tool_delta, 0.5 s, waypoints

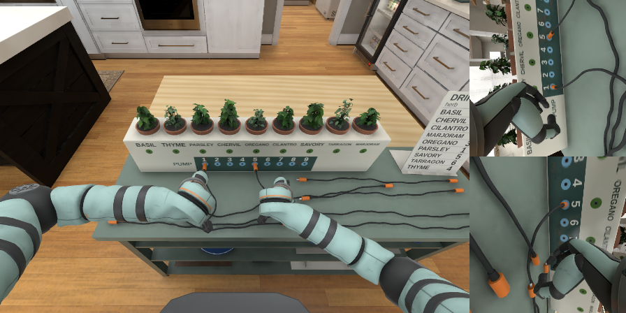R 185 596 353, 64 76 11, -17 0 99, 12, tips 14 21 91, 15 54 92, 5 37 62. L -133 514 327, -57 77 29, -45 0 -89, 8, tips 14 -25 90, 15 -54 91, 5 -37 62. Base. Head 0 45. Camera 1411, 0 76 65, 100 0 0

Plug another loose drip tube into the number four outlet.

R500500500500500500495t500504500i500500500m500500501 L500500500t500500500i500501500m500500500 B500500500
